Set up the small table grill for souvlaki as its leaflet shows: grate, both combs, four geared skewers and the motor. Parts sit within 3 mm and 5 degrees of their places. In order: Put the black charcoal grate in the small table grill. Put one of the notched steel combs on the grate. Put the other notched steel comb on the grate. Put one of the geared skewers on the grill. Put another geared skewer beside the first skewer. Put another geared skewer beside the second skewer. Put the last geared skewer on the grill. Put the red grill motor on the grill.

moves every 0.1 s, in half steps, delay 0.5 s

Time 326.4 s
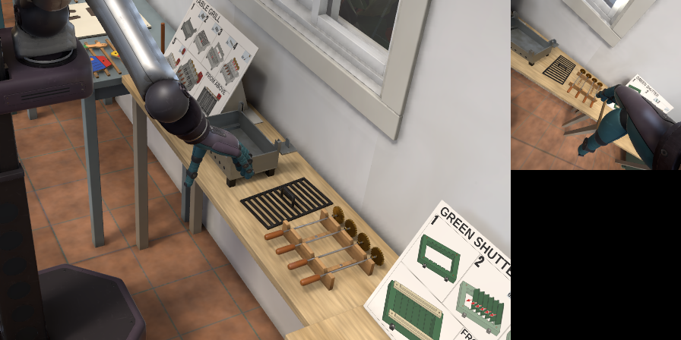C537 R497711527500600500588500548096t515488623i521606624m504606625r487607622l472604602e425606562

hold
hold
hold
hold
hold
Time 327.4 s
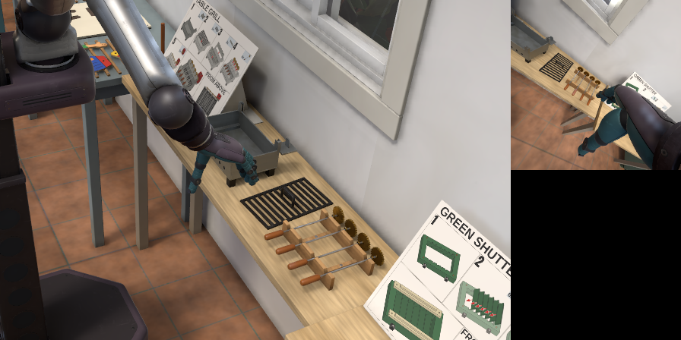C537 R497711526500600500588500548096t515488623i521606624m504606625r487607622l472604602e426606559

Rr501489464l503478457
Rr501499485l500499478
Rl500500494
R499498504t500506501i500491501m500493500l500501496
R505496512t500512501i500485501m500488500r500500499
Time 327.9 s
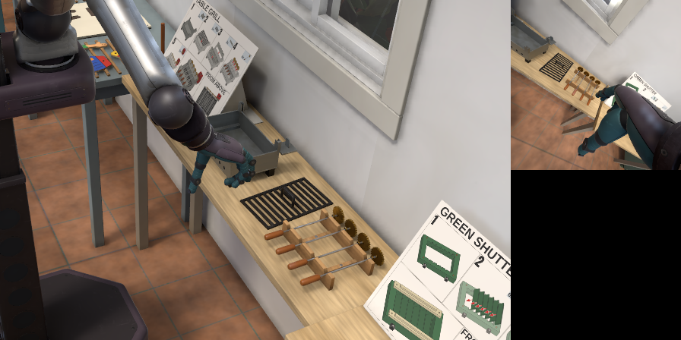C537 R497711526500600500588500548096t515488623i523605624m506606625r489541582l478540585e426606559

R511492526t500514501i501487500m500488500
R526486550500498500500t500513500i501489500m500488500
R539478575t500513500i500488500m500488500
R550472600500496500500t500513500i500487500m500488500
R558468615t500512500i500488500m501488500
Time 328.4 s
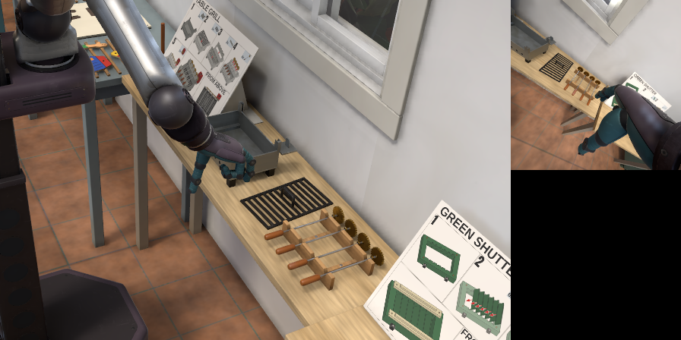C537 R497711526500600500588500548088t515494624i523596626m506599625r490540566l478539560e426606559

R562466624500496500500t500510500i500488500m501488500
R565464627500496500500t500509500i500488500m500488500
R567464628500496500500t500509500i500495500m500488500
R565464627500496500500t500509500i500496500m500495500
R565464627500496500500t500504500m500496500
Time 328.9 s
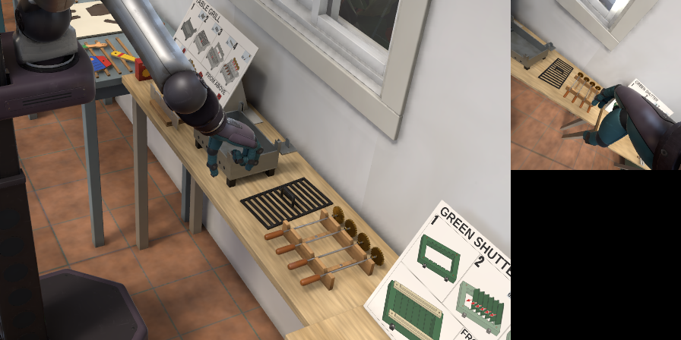C537 R505707539500600500587500549048t515515624i524576625m506580625r490540566l478539560e428602566

R565464627501496498500t500501500i500499500m500499500
R564464629501496498500t501508498i499495499m500494498r500500499l501500499
R564464629501496498500t500502500i500499500m500499500r500501500
R565462627500496500500t500508498i499496499m500496499r500500499l500500498
R565462627500496500500t499498501i500502501m500502501r500500501l500499500
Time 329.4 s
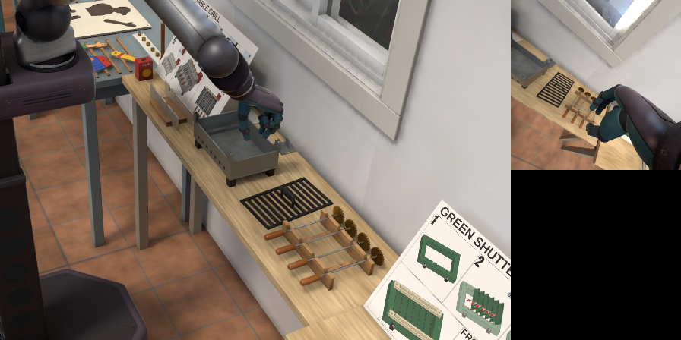C537 R518701563499600500586501552023t515528625i524565626m507566626r490540566l478539560e432598577

R565464627500496500500i500502500
R565464625t500496501l500500501
R559466619501496498500
R552470607
R539476583
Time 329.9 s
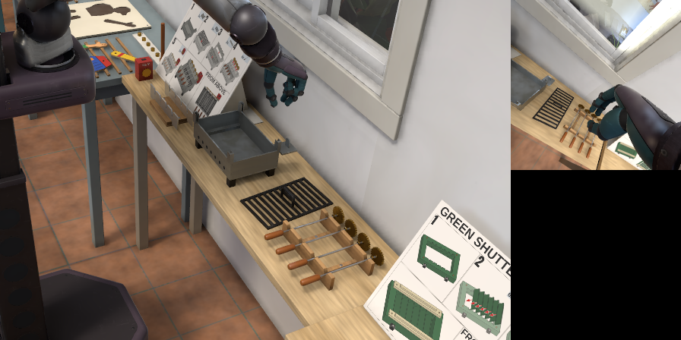C537 R531694587499600500584500554013t515534623i523562625m507562625r490540565l479539559e437596587

R528482559
hold
R506494514
hold
hold
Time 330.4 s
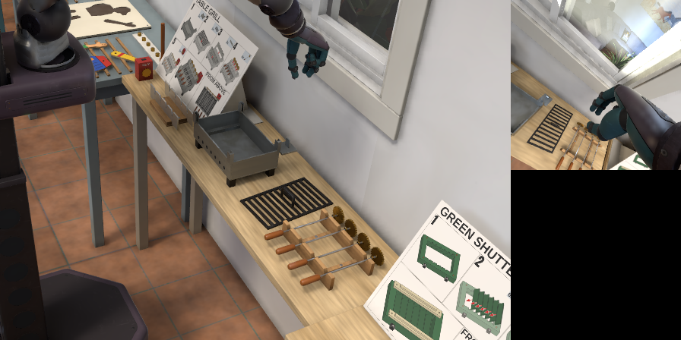C537 R542688609500600500583500556019t515530624i523564625m507564625r490540566l479539560e442597597

hold
hold
hold
R496498501
hold
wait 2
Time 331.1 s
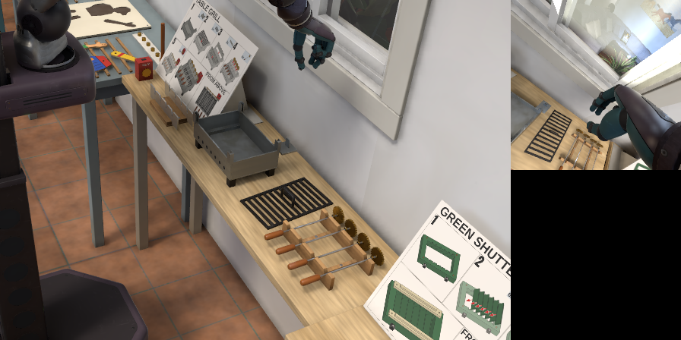C537 R544687613500600500583500556019t515530624i523564625m507564625r490540566l479539560e444598598

R496498499
R496502499
R496508499e501512504
R498518499e503522505
R498530499e501534504
R497538501e501542503
R496548501e501550503
R496558499e502556501
R498566499e504562499
R498570499e505564497
R498566499e504564499
